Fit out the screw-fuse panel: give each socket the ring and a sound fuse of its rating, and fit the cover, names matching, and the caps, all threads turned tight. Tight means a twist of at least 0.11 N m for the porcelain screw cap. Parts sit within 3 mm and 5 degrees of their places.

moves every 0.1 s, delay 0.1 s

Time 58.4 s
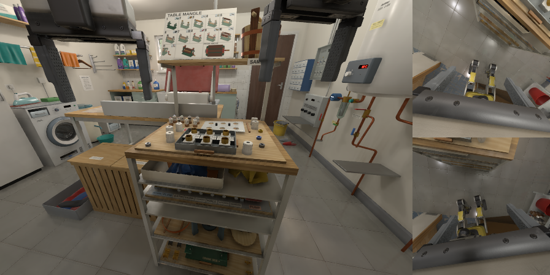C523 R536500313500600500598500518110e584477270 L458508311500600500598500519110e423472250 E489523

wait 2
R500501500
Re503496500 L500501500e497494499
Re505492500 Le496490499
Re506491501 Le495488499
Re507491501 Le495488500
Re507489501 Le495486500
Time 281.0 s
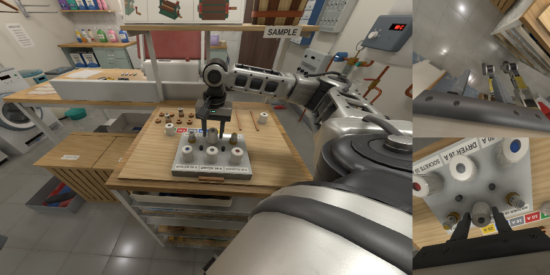C541 R504583348500600500400500505048e574537334 L409568262500600500593500537051e382511195 E460541

R500499500500442500500
R500500500500442500500
R500500500501442500500
R500500500500451500482
R500500500500474500500
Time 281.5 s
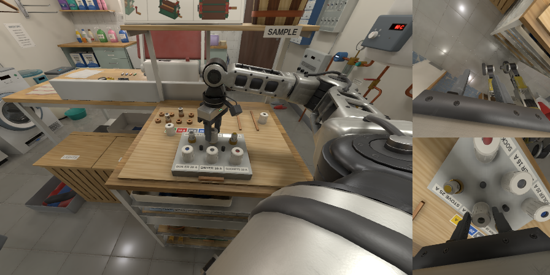C541 R504582348500600500442500419048e574537334 L409568262500600500593500537051e382511195 E460541

hold
hold
R500500500500509500500
R500500500500532500500e501496500
R500500500500551500500
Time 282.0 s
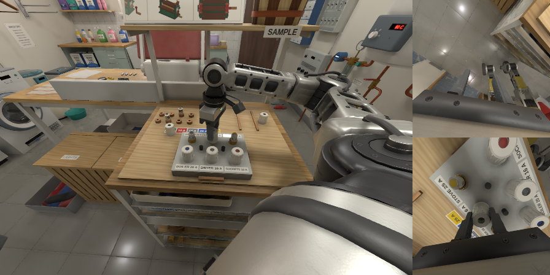C541 R504582348500600500451500413036e574537334 L409568262500600500593500537051e382511195 E460541

R500500500500557500500
R500500500500557500500
R500500500500558500500
R500500500500558500500
R500500500500558500500
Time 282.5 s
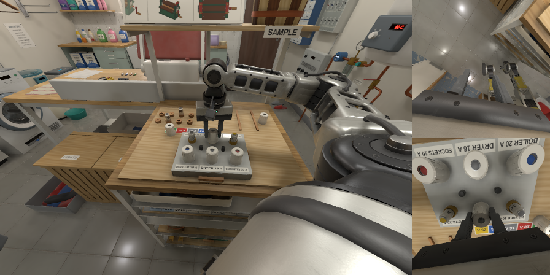C541 R504583348500600500400500503036e574537334 L409568262500600500593500537051e382511195 E460541

R500500500500558500500
R500500500500558500500e501497500
R500500500500558500500
R500500500500558500500
R500500500500558500500
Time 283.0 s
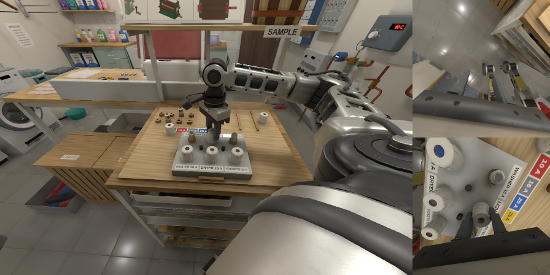C541 R504582348500600500448500586036e574536334 L409568262500600500593500537051e382511195 E460541

R500500500500558500500
R500500500500558500500
R500500500500558500500
R500500500500557500500e500498500
R500500500500557500500
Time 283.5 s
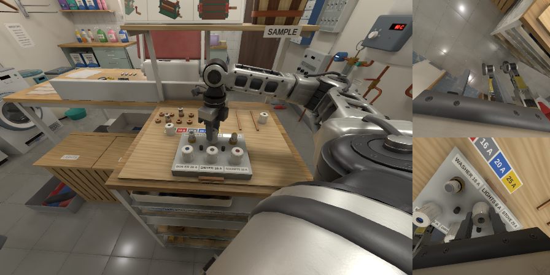C541 R504583348500600500554500584036e574537334 L409568262500600500593500537051e382511195 E460541

R500500500500558500500
R500500500500558500500
R500500500500558500500
R500500500500558500500e501497500
R500500500500558500500
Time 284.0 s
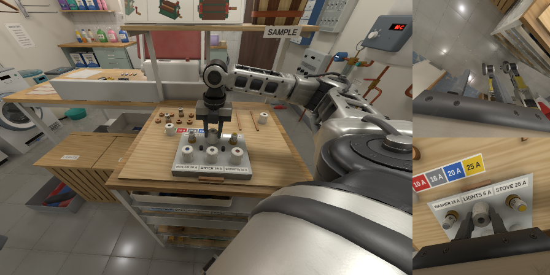C541 R504583348500600500598500479036e574538334 L409568262500600500593500537051e382511195 E460541

R500500500500558500500
R500500500500558500500
R500500500500558500500
R500500500500549500500
R500500500500526500500
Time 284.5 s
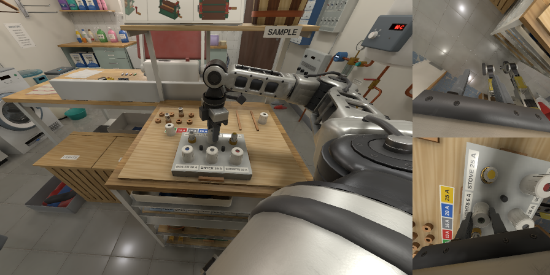C541 R504583348500600500527500404036e574537334 L409568262500600500593500537051e382511195 E460541

hold
hold
R500500500500500500512
hold
hold
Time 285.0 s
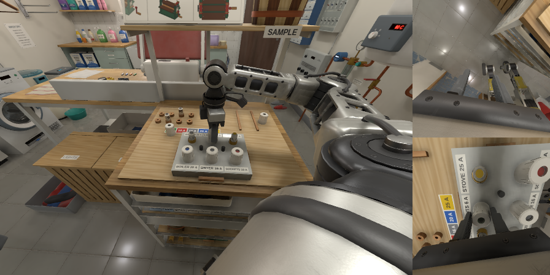C541 R504583348500600500513500401048e574537334 L409568262500600500593500537051e382511195 E460541

hold
R500500500500498500500
R500500500500480500500
R500500500500457500500
R500500500500446500500
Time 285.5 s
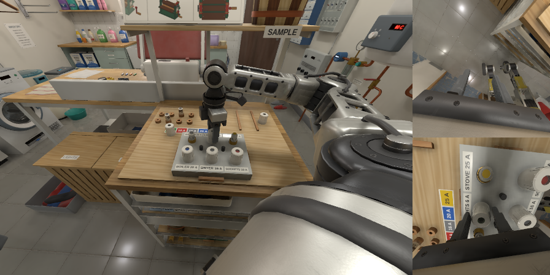C541 R504583348500600500526500403048e574537334 L409568262500600500593500537051e382511195 E460541

R500500500500443500500e501496500
R500500500500442500500
R500500500500442500500
R500501500500442499500
R500500500500442499500
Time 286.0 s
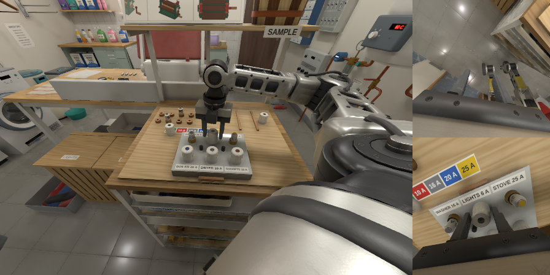C541 R504583348500600500599500488048e574537334 L409568262500600500593500537051e382511195 E460541

R500500500500442500500
R500500500500442500500
R500500500500442500500
R500500500500443500500e500498500
R500500500500443500500
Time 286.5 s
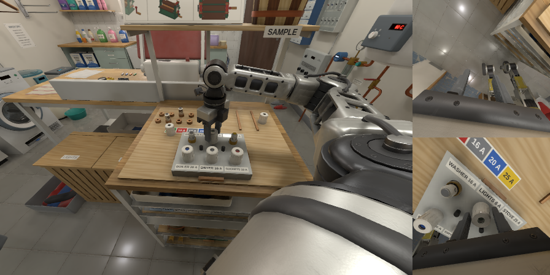C541 R504583348500600500564500577048e574537334 L409568262500600500593500537051e382511195 E460541

R500500500500442500500
R500500500500442499500
R500500500500442499500
R500500500500442500500e501497500
R500500500500442500500
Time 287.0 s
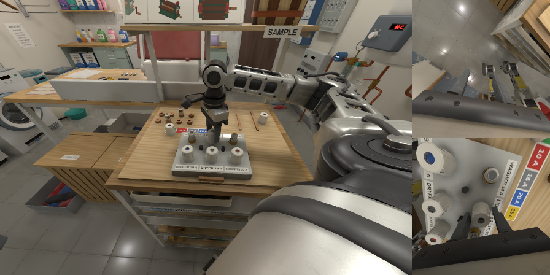C541 R504583348500600500450500587048e574537334 L409568262500600500593500537051e382511195 E460541

R500500500500442500500
R500500500500443500500
R500500500500443500500
R500500499500442500500
R500500500500442500500
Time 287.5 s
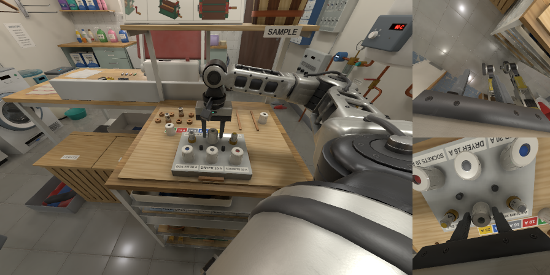C541 R504583348500600500400500495048e574537334 L409568262500600500593500537051e382511195 E460541

R500500500500442500500e500498500
R500500500500442500500
R500500500500444500483
R500500500500462500500
R500500500500485500500
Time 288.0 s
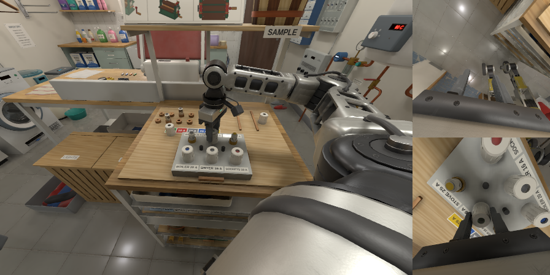C541 R504583348500600500456500410035e574537334 L409568262500600500593500537051e382511195 E460541

hold
R500500500500502500500
R500500500500520500495
R500500500500543500500
R500500500500555500500e501497500
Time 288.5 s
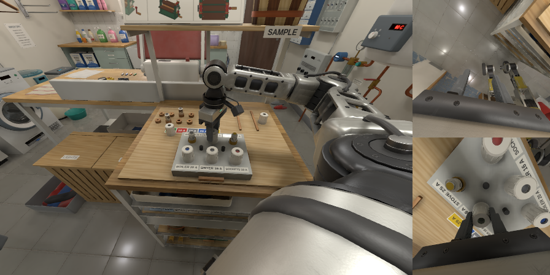C541 R504583348500600500450500413036e574537334 L409568262500600500593500537051e382511195 E460541

R500500500500557500500
R500500500500558500500
R500500500500558500500
R500500500500557500500
R500500500500557500500
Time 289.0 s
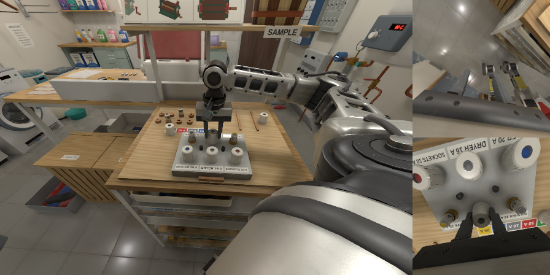C541 R504584348500600500401500514036e574537334 L409568262500600500593500537051e382511195 E460541

R500500500500558500500
R500500500500558500500
R500500500501558500500e501497500
R500500500501558500500
R500500500500557500500
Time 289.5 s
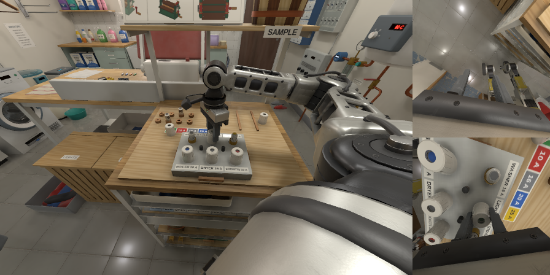C541 R504584348500600500468500595036e574537334 L409568262500600500593500537051e382511195 E460541

R501500500500557500500
R501500500500558500500
R501500500500558500500
R500500500500557500500
R500500500500557500500e501497500
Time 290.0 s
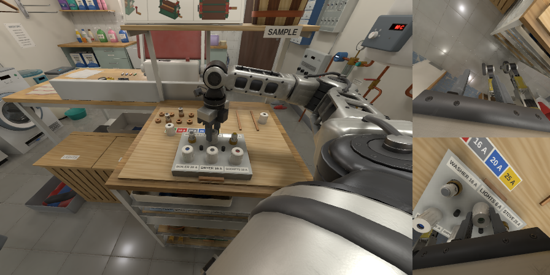C541 R504584348500600500570500572036e574537334 L409568262500600500593500537051e382511195 E460541

R500500500500558500500
R500500500500558500500
R500500499500558500500
R500500499500557500500
R500500499500557500500
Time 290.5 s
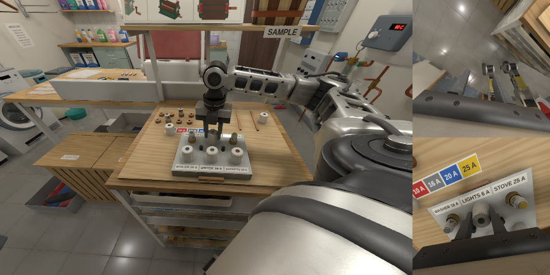C541 R504584348500600500595500470036e574537334 L409568262500600500593500537051e382511195 E460541

R500500499500557500500
R500500500500551500500
R500500500500542500500e501498500
R500500500500534500500
R500500500500529500500
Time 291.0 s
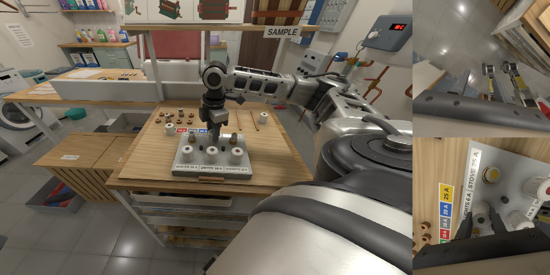C541 R504584348500600500534500406037e574537334 L409568262500600500593500537051e382511195 E460541

R501500500500519500500
R501500500500508500493
hold
hold
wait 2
R501500500500501500514
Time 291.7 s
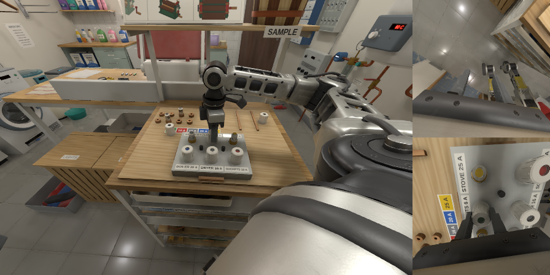C541 R504584348500600500513500401036e574537334 L409568262500600500593500537051e382511195 E460541

hold
R500500500500500500500
hold
hold
hold
R500490500
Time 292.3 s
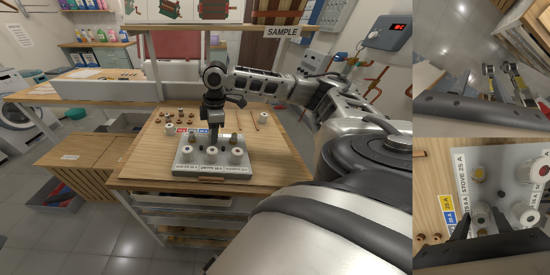C541 R504584348500600500513500401050e574537334 L409568262500600500593500537051e382511195 E460541

R500479500
R500470500500498500500
R498467501500494500500
R489478505500479500500
R479493509500463500500
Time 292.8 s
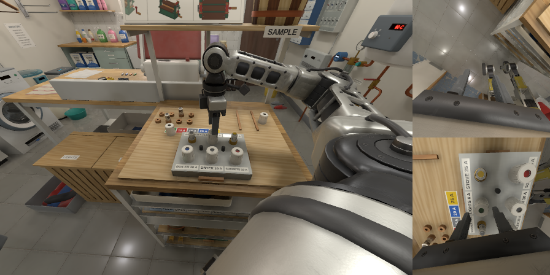C541 R503572348500600500517500401050e572535335 L409568262500600500593500537051e382511195 E460541

R473502512500454500500e473500511
R471506514500449500503
R471507514500448500500
R471508513500447500500
R470508513501447500500
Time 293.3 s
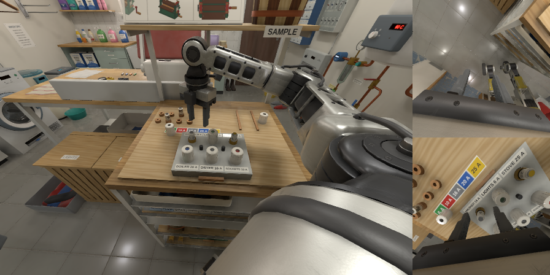C541 R489572355500600499586500449053e557536341 L409567262500600500593500537051e382511195 E460541

R470508514501447500500
R471508514500447500500e472499503
R471508513500447500500e471497502
R470507513500447501500e469497501
R470508514500448501500
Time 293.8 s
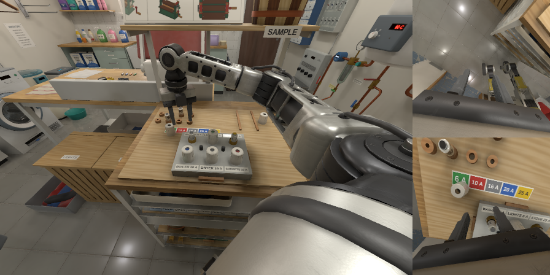C541 R474576362501600499593500536053e540537343 L409568262500600500593500537051e382511195 E460541

R472508513501450500500
R476507511501455500500
R484507507501472501500
R493508503500489501500
R498506501
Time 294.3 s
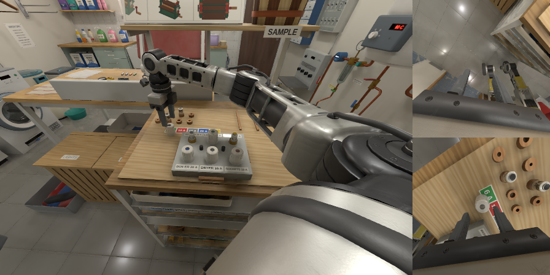C541 R459581368500600500527500596053e525536342 L409568262500600500593500537051e382511195 E460541

hold
hold
hold
R501507502
R501515504501501500500
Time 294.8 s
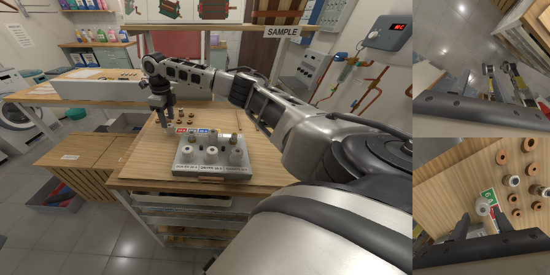C541 R458582369500600500525500597053e525537342 L409568262500600500593500537051e382511195 E460541

R500521503
R500521501
R500514500
R500507500
hold
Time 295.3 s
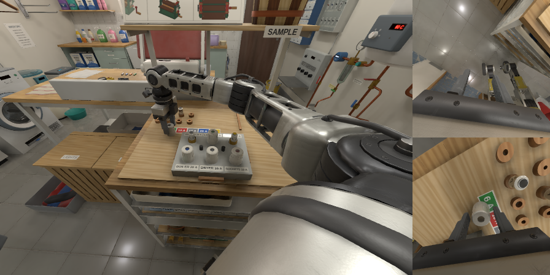C541 R459592370500600501525499597053e525541341 L409568262500600500593500537051e382511195 E460541

hold
R500500500500500500477
hold
hold
hold
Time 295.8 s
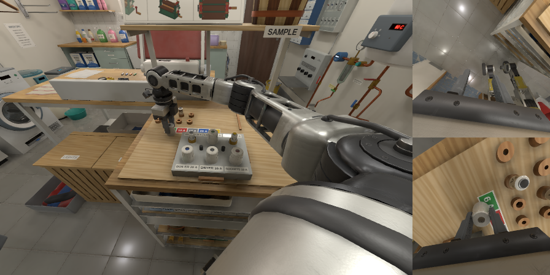C541 R459592370500600501525499597036e525542341 L409568262500600500593500537051e382511195 E460541

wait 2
R500494500500492500500
R501488499500481500500e503492501
R505482496500467500500e506488503
R509479493500455499500e511487503
R512478490500449500500
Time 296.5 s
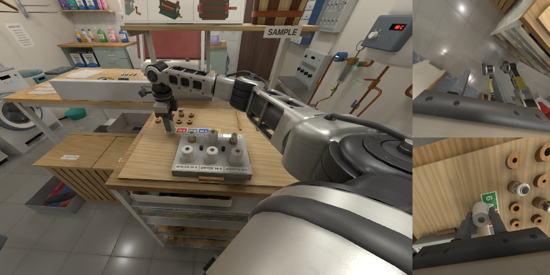C541 R460588369500600501497499600036e526539342 L409568262500600500593500537051e382511195 E460541

R515480488500447500500
R517482487500447499500
R517484486499448499500
R517485486499448500500
R518486486500447500500e521494500
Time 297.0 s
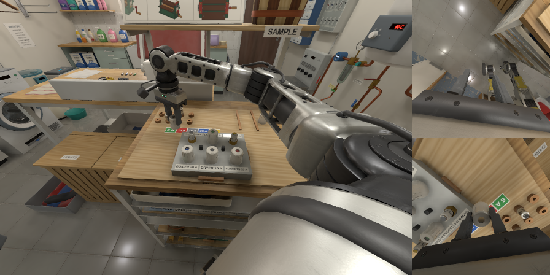C541 R468577362500600500414500551036e536534343 L409567262500600500593500537051e382511195 E460541

R518486485500447500500e519491500
R518486485499447500500
R518487485500447500500
R518489485500448500500
R517497486500452499500
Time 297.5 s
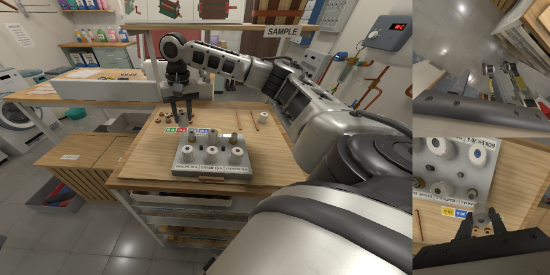C541 R477569355499600500407499463036e547531343 L409567262500600500593500537051e382511195 E460541

R514505489500460499500
R508509494499476500500
R503509498
R501506499
R500502500
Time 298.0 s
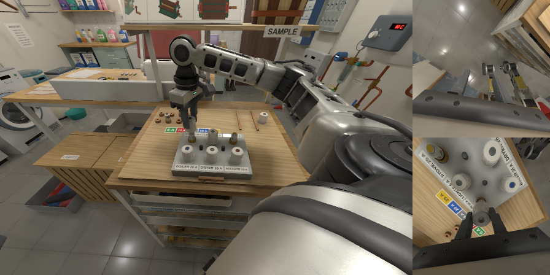C541 R484571349500600499452499412036e554533342 L409567262500600500593500537051e382511195 E460541

hold
hold
hold
R499508500
R499515500
R500520500
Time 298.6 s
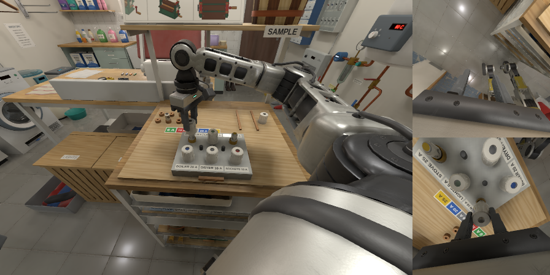C541 R484574349500600499451499413036e554534342 L409567262500600500593500537051e382511195 E460541

R500520500e504503499
R500514500
R500506500
hold
hold
R499503500500523500500
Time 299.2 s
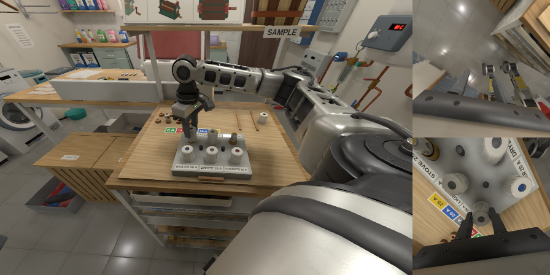C541 R484581350500600499451499413036e555536341 L409568262500600500593500537051e382511195 E460541

R499503500500547500500
R499503500500556500500
R499503500500556500500
R499503500500556500500
R500503500500556500500e500499500
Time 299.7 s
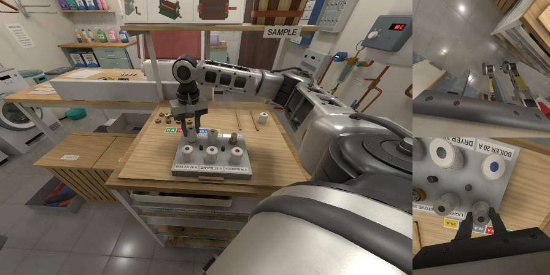C541 R484581350500600500408500462036e555537341 L409568262500600500593500537051e382511195 E460541

R500503500500556500500
R499503500500557500500
R499503500500557500500
R499503499500556500500
R499503499500556500500e500500500
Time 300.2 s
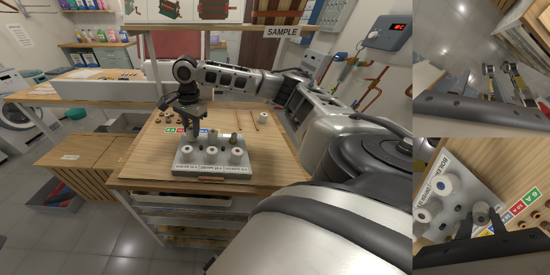C541 R484581350500600500429500570036e555537341 L409567262500600500593500537051e382511195 E460541

R499503499500556500500
R499503499500557500500
R499503499500557500500
R499503499500556500500e500501500
R499503499500556500500
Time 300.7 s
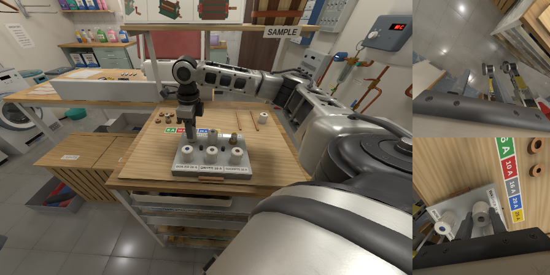C541 R484581349500600501528499596036e555538341 L409568262500600500593500537051e382511195 E460541

R499503499500556500500
R499503499500556500500
R499503499500557500500e500500500
R499503500500557500500
R499503500500556500500
